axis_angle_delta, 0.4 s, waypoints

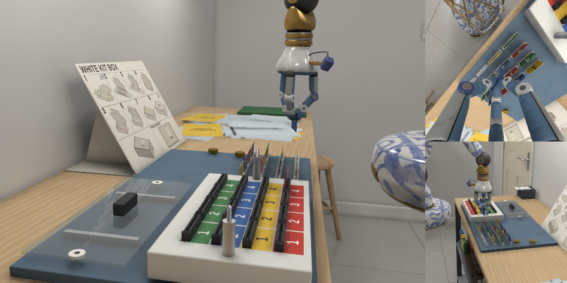R 383 -126 164, 1 0 -100, 97 24 1, 0, tips 0 -8 146, 5 4 146, -6 4 146. Base. Camera 360 818 298, 21 -95 -21, -97 -22 2

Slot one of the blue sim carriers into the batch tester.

position: 1.8 9.5 1.1; rotation: 0.00 0.00 1.00 39.5; thumb: 0.0 1.1 -0.6; index: -1.4 -0.8 -0.9; middle: 1.2 -0.8 -0.8
base: 0.0 0.0 0.0
